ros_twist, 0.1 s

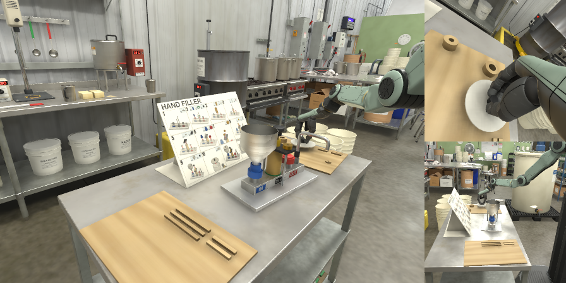R 661 -415 53, 0 -1 -100, 98 -17 0, 12, tips 20 41 149, 31 73 150, 8 72 151, -13 50 69. Base. Camera 121 613 437, 71 -60 -36, -64 -77 3

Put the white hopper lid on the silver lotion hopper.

twist: {linear: {x: 0.022, y: 0.107, z: 0.134}, angular: {x: 0.03, y: 0.00, z: 0.16}}
gripper: {position: 0.000}
thumb: {thumb_x: 0.000, thumb_y: 0.000, thumb_z: 0.000}
index: {index_x: -0.003, index_y: -0.014, index_z: 0.001}
middle: {middle_x: 0.000, middle_y: 0.000, middle_z: 0.000}
ring: {ring_x: 0.000, ring_y: 0.010, ring_z: -0.003}
cmd_vel: {linear: {x: 0.000, y: 0.000}, angular: {z: 0.00}}
